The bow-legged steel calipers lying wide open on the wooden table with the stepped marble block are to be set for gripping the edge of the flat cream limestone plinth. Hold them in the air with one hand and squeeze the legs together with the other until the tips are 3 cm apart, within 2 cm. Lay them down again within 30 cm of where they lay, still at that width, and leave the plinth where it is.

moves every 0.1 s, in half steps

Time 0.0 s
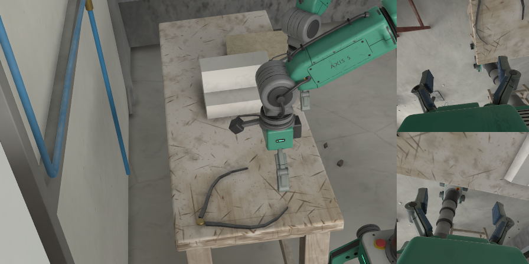C540 R543738569500600500490500600116e591629613 L520716476500600500490500600116e599630483

R502498502500500500490 L502496502500500500479
R494496502500496502500 L498498506500502500500
R482494501498490504473 L495500510500504500460
R460490500496476508500 L483514519498508500460
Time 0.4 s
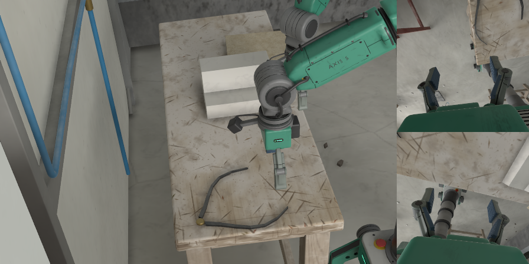C540 R541738568499600500487500599101e591629613 L519716477500600500492500600096e598630484

R436486499497462514478 L472534530498512500460
R410482497495448518500 L462562538500516500461
R392480494491438520500 L456588542500518500500
R383478492487434523500 L452604545500520502500
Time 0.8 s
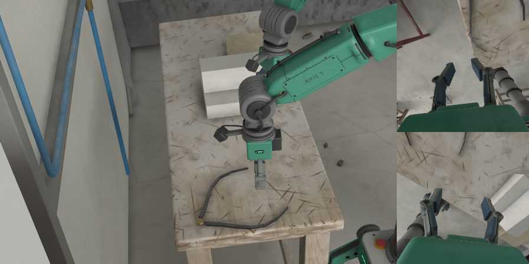C540 R523735567488599493452500588079e581634620 L511729484501600500503500600036e587638486

R383478492483432523500 L454608544500520502500
R385476490481432519500 L456610542500520502500
R387476490479432517500 L460610540500518502500
R393478492479436515500 L466604534500516502500
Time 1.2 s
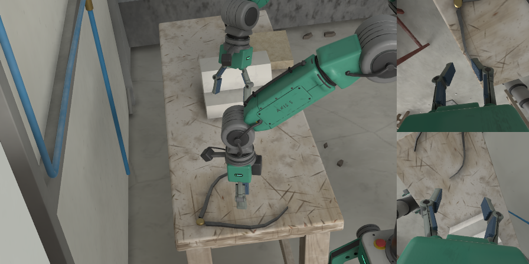C540 R494730564484594469412501548079e563647635 L500757493501600500519500598036e573653489

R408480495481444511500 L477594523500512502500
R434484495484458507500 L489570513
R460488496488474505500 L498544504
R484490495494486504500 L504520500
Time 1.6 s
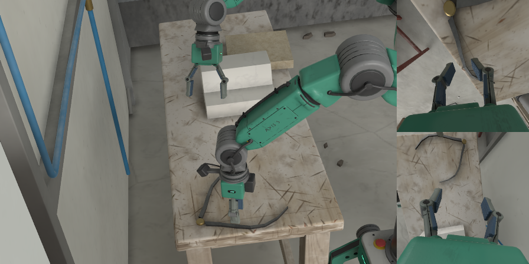C540 R481728563491590457402501522079e552663640 L497771496500600500523500597036e565664490

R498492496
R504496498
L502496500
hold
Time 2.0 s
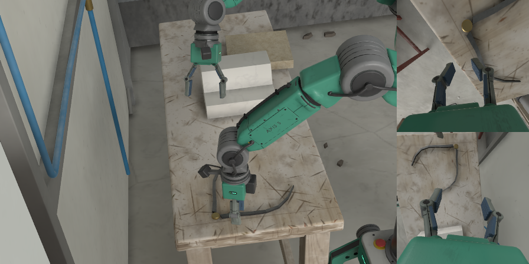C540 R480727563491590456402500521079e551664640 L497771496500600500522500597036e565664490

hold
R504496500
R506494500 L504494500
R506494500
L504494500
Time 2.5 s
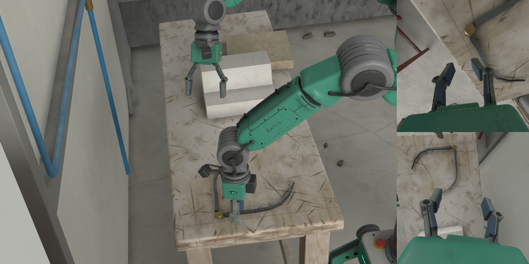C540 R481727563490590456402500521079e552664640 L497771496500600500522500597036e565664490

hold
hold
L509504516500488500500
L516512533500476500500
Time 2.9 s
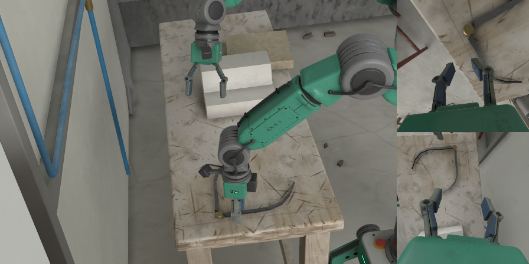C540 R481727563490590457402500521079e552664640 L498772498500600500517500599036e565664492

L522520547500466500500
L525528549500462500500
L518532535500472500500
L509530518500486500500
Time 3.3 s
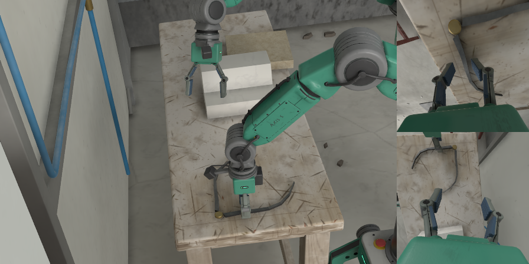C540 R481727563490590456402500521079e552664640 L502778506500600500496500600036e565666500

L504522506
L502512500502498500464
L502502498
hold
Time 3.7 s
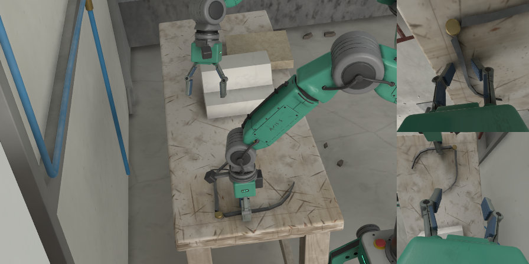C540 R481727563490590456402500521079e552664640 L502781507500600500493500600036e564668501

hold
hold
hold
hold
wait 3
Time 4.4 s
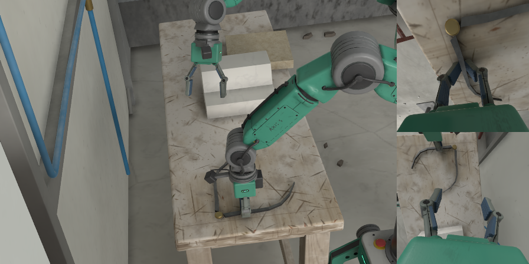C540 R481727563490590456402500521079e552664640 L502781507500600500493500600009e564668501

R502502496498496500483 L504486500
R500510492498492500465 L504472500
R497520488498488500500 L502452504500498502500
R495528482496482500500 L504434508500494500500
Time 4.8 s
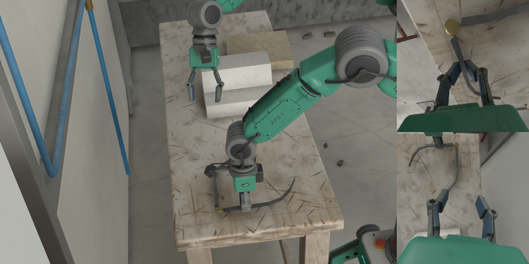C540 R480731561494589454401500514046e550667639 L502775507500600500492500600009e566665501

R495538478494478500500 L511424515500486500500
R493540476494478500500 L515424525500476500500
R493548474496478500500 L518432533500472500500
R494552470496480500500 L518442535500470500500e521476521
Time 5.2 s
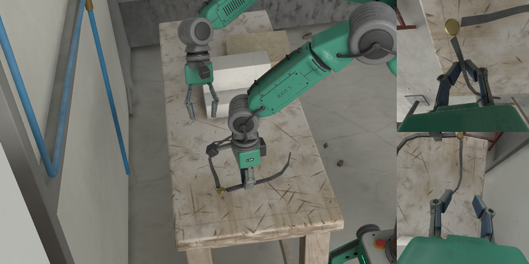C540 R478739557501587451400501499044e545678634 L504761512500600499477500597009e573655506

R498550470496484500500 L518464531502472500500e510488507
R501540474498490502500 L513480525502476500500e502496498
R503528484 L511492515502484500500e496504492
R503514490 L506494508e491506490
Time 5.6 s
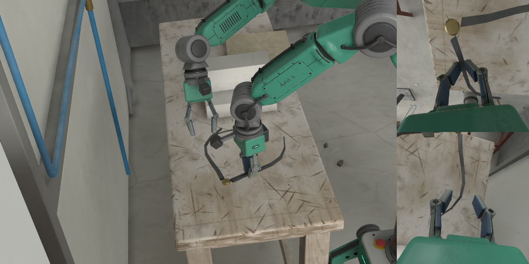C540 R477749551505586450400501491044e543687628 L507757518500600500460500592009e575652507

R504504496 Le491508490
R504498498
R504498500500500500500
hold
hold
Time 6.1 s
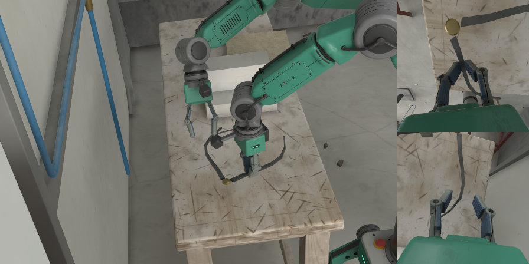C540 R477750551505586450400501491044e543688627 L507757518500600500460500592009e575652506

R506508500500502500497
R506522496500502500495
R505534490500502500500
R505538484
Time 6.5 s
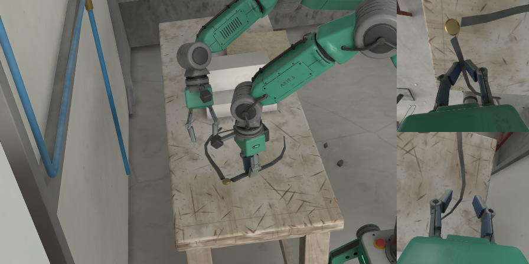C540 R477754550505586450400501492044e542690627 L507757518500600500460500592009e575652506

R507532484500502502500
R507522486
R506510494
hold
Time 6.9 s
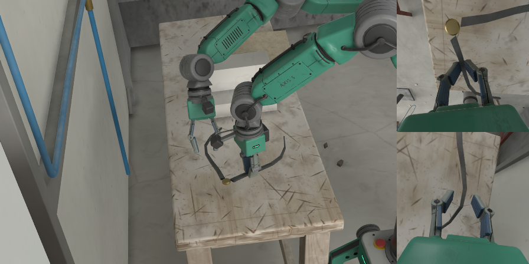C540 R478760547504586450400500493039e542693625 L507757518500600500460500592009e575652507

hold
R504496500500500500460
hold
R504496500
hold
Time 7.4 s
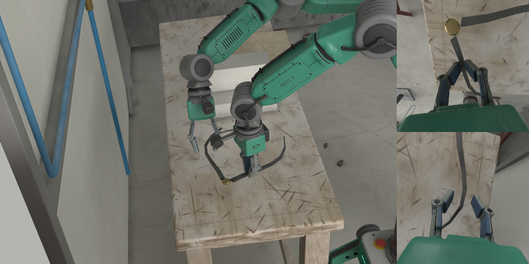C540 R478760547504586450400500493032e542693625 L507757518500600500460500592009e575652507

hold
hold
hold
R512496497500504500500
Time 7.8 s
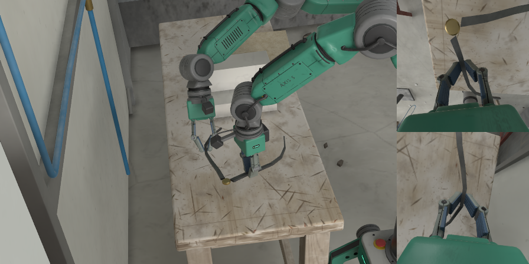C540 R478760547504586450400500493007e542693625 L507757518500600500460500592009e575652506

R520496497500508500500
R534496494500516500500e501480522
R546494494500522500500
R556494491498528498500
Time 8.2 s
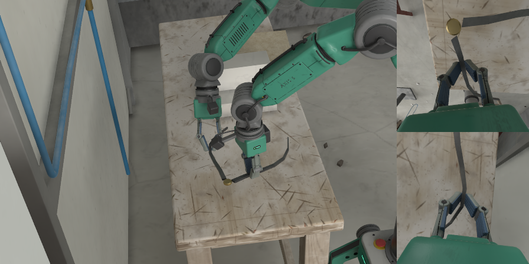C540 R481760547498587451400499503008e543686630 L508757518501600500461501592010e575651506

R561494489498532498500
R563494485498536498500
R563494483498536498500 L494496508502498504500
R561494481498534496500
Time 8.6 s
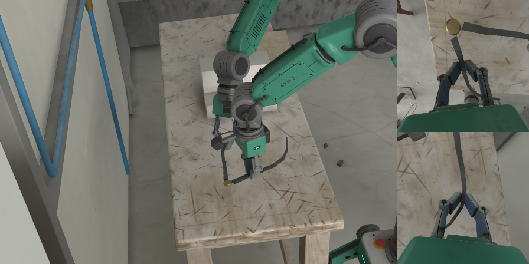C540 R492760548483586453405499532008e548670630 L508757517501600499460501592009e575651506

R557494479500534498500
R551494477500530498500
R545494476498524500500
R533494478498516500500
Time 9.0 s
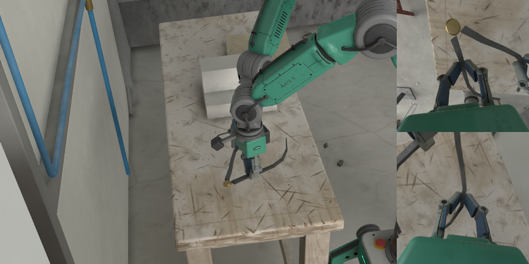C540 R501760546473587458416500554007e558657618 L507757516501600499460501592009e575652506

R521494481498510500500
hold
R509496487
hold
